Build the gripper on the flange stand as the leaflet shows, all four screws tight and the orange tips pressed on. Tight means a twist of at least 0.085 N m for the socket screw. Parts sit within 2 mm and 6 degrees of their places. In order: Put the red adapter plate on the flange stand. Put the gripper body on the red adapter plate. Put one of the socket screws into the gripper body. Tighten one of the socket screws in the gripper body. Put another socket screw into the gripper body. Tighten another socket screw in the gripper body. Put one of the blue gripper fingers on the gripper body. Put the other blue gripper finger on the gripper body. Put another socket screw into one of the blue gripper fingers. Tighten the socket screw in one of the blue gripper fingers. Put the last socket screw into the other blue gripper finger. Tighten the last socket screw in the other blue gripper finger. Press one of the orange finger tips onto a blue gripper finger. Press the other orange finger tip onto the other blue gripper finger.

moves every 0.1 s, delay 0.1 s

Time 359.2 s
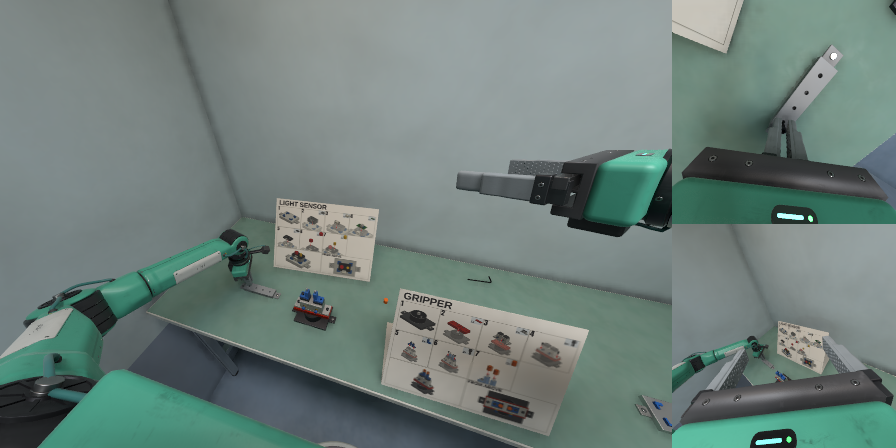C540 R547530316448531580585510551110e637582275 L413680383500600500516500401008e369604303 E515540

L503452498500503500500
L507446496500505500500
L513444494500507500500
L521447490500507500500
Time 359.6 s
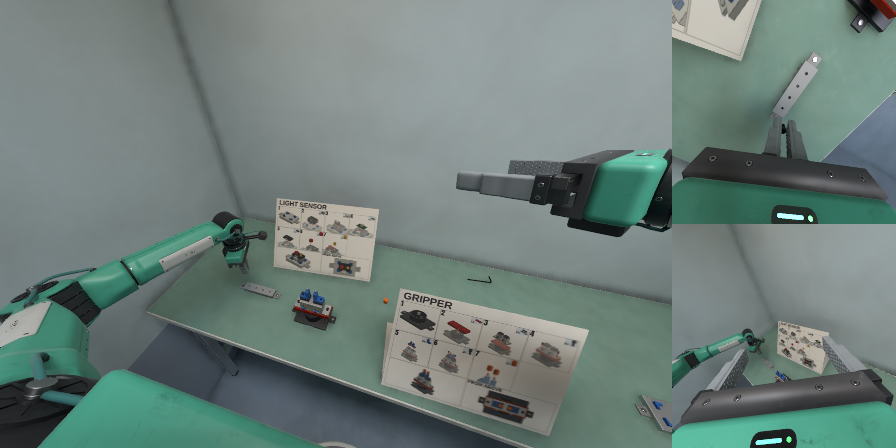C540 R547530316448531580585510551110e637582275 L415660382500600501511501401008e365597303 E515540

L530452486500507500500
L539459483499507500500
L545468481499508500500
L550478478500508500500
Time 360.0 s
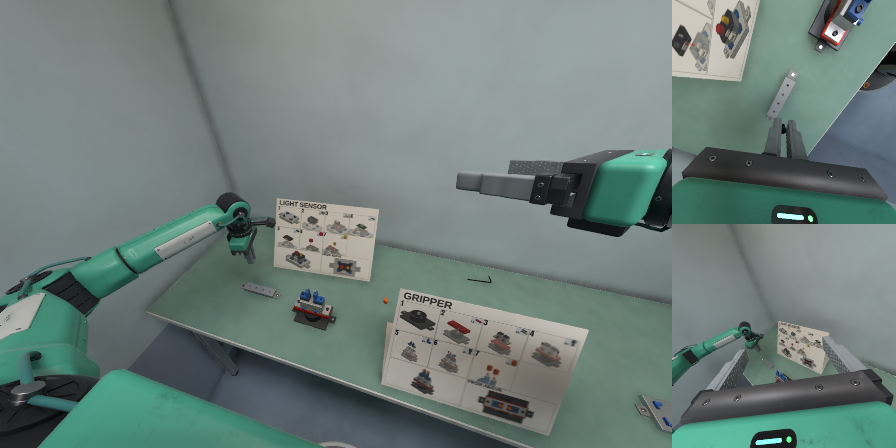C540 R547530316448531580585510551110e637582275 L428641376500600500500500400008e365592306 E515540

L553485476500507500500e523515517
L554492476500507500500e529519519
L554497476500507500500
L555500476500507500500e531510522
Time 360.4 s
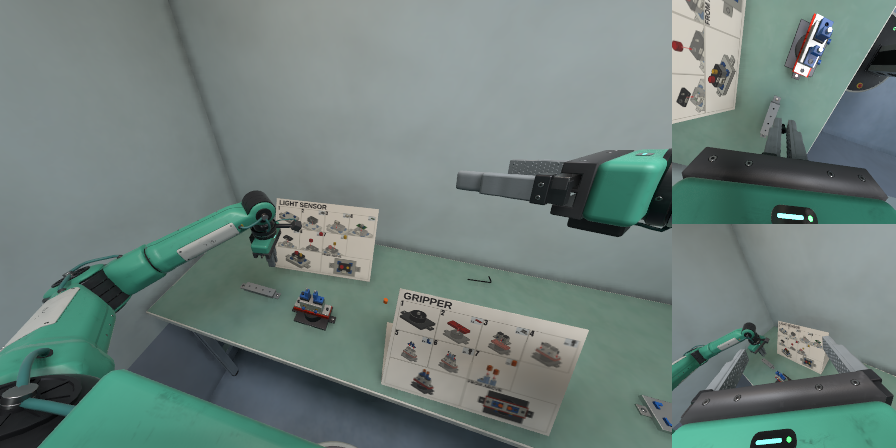C540 R547530316448531580585510551110e637581275 L450636367499600501489501401008e374597313 E515540

L554502476500507500500e531505523
L553507476499508499500e533507521
L552512477499508499500e533505520
L545517480500507499500e531506516
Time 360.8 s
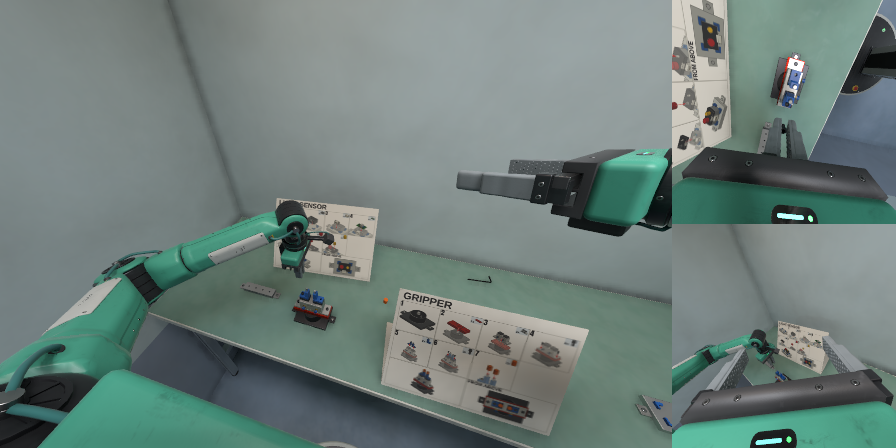C540 R547530316448531580585510551110e637581275 L472638358500600500478500402008e386601322 E515540

L537522483501505500500e527511509
L523529488500503500500
L511530494
L503525497500500499500
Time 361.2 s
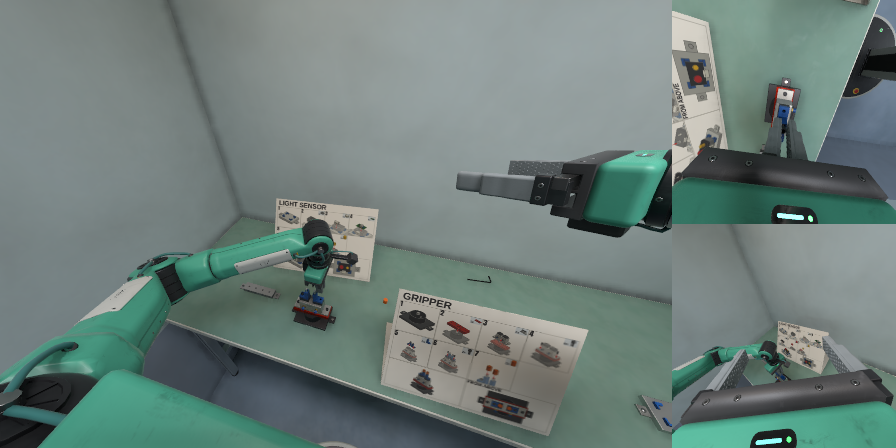C540 R547531316448531580585510551110e637582275 L486649352499600500472500404008e397605326 E515540

L500516499
L499508499
hold
hold
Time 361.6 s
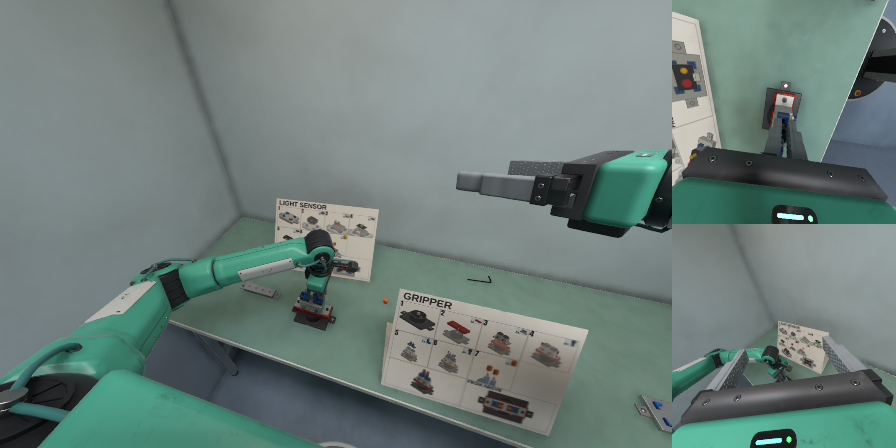C540 R547531316448531580585510551110e637582275 L486656352500600500472500404008e398608325 E515540

hold
hold
hold
L499499499
L498499500
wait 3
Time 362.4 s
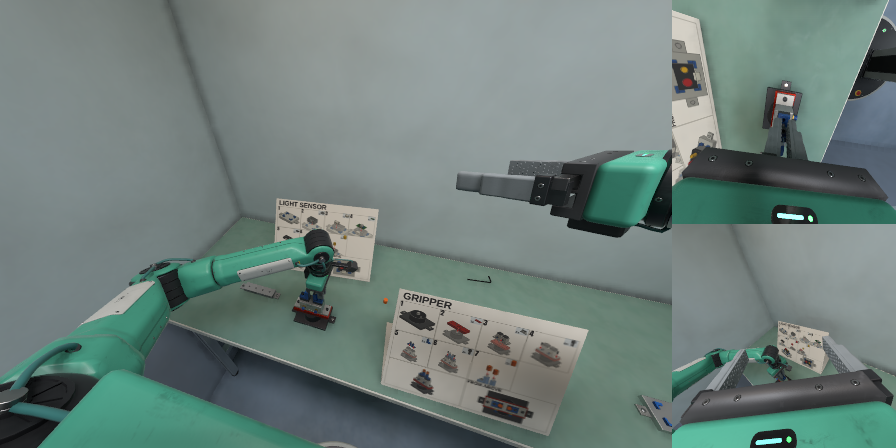C540 R547531316448531580585510551110e637582275 L486655352500600500472500404008e397608325 E515540

L501500498
L502501498501500500500
L502503498
L501505498
L500505498
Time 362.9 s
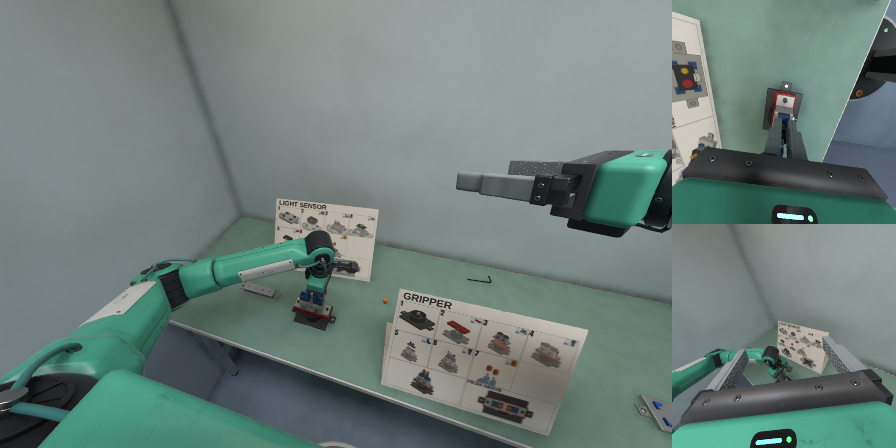C540 R547531316448531580585510551110e637582275 L487656352500600501472501404008e398609325 E515540

L500504499
L499503499
L499503499
L499504499
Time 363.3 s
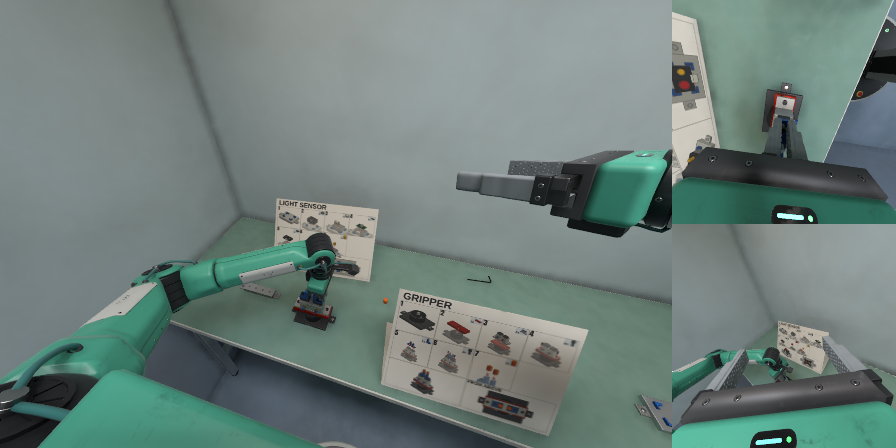C540 R547531316448531580585510551110e637582275 L487658352500600501472501404008e398609324 E515540

L500504499
L500503499
L500503499
L500502499
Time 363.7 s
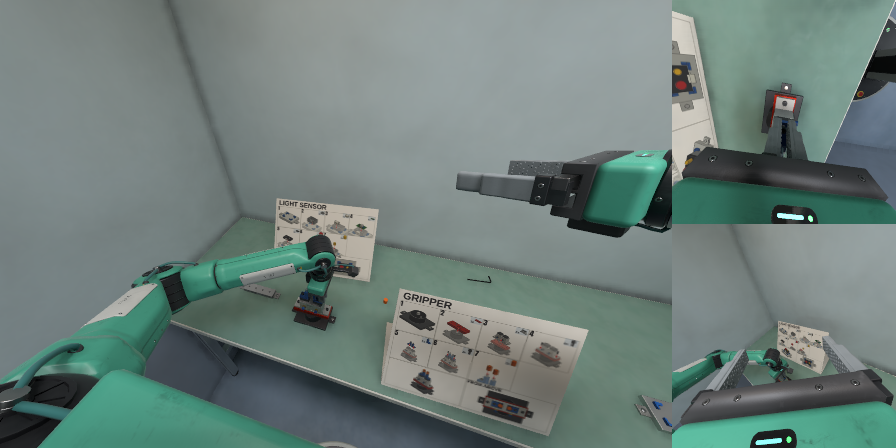C540 R547531316448531580585510551110e637582275 L487660352500600501472501404008e398610324 E515540

L500501499
hold
hold
L500500498501518500500
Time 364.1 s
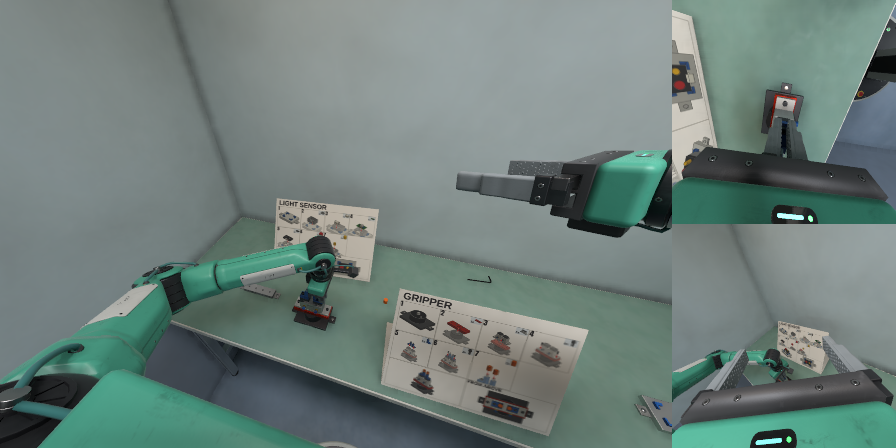C540 R547531316448531580585510551110e637582275 L487661352500600501472501404008e398610324 E515540

L499500497500535500500
L499500497500542500500
L498500497500540500500
L499500498500526500500
